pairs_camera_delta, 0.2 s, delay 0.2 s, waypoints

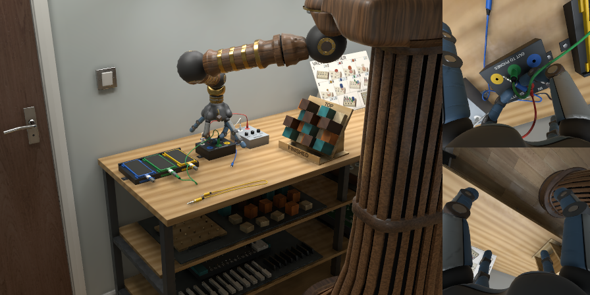R 890 -285 2314, 1 92 39, -93 15 -34, 195, tips 0 -110 179, 109 0 179, 0 109 179, -109 0 179. L -19 -29 2320, 1 92 39, -63 31 -71, 26, tips 0 23 163, 145 0 159, 0 -23 163, -146 0 157. Base. Camera 938, -1 -92 -39

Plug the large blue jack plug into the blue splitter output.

R: position x=+0 y=+0 z=+0 rotation rx=+0.1 ry=+0.0 rz=+0.0 thumb thumb_x=+0 thumb_y=+0 thumb_z=+0 index index_x=+0 index_y=+0 index_z=+0 middle middle_x=+0 middle_y=+0 middle_z=+0 ring ring_x=+0 ring_y=+0 ring_z=+0 | L: position x=+0 y=+7 z=+3 rotation rx=+0.0 ry=-1.3 rz=-0.5 grip=+1 thumb thumb_x=+0 thumb_y=+1 thumb_z=+0 index index_x=+1 index_y=+0 index_z=-1 middle middle_x=+1 middle_y=+0 middle_z=+0 ring ring_x=+0 ring_y=+0 ring_z=+0 | base forward=+0 left=+0 turn_left=+0.0
